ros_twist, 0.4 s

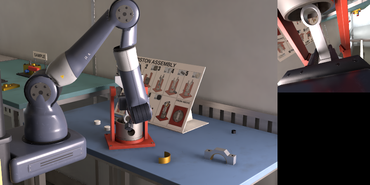R 422 -36 191, 57 82 0, -82 57 0, 34. Base. Camera -734 -1214 624, 69 68 -25, 70 -72 0

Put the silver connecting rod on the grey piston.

twist: {linear: {x: -0.001, y: 0.002, z: -0.034}, angular: {x: 0.00, y: 0.00, z: 0.00}}
gripper: {position: 0.000}
cmd_vel: {linear: {x: 0.000, y: 0.000}, angular: {z: 0.000}}
